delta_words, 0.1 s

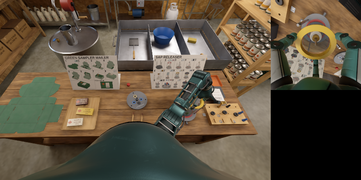R 387 657 344, 0 100 -1, -100 0 -2, 113, tips 0 -65 153, 57 33 153, -54 31 153. Base. Head 1 57. Camera 860, 0 84 54, 100 0 0

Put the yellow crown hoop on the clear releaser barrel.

R left 1 down 13 tipaway 0 close 14t500516500i473488499m527489498 B500500500
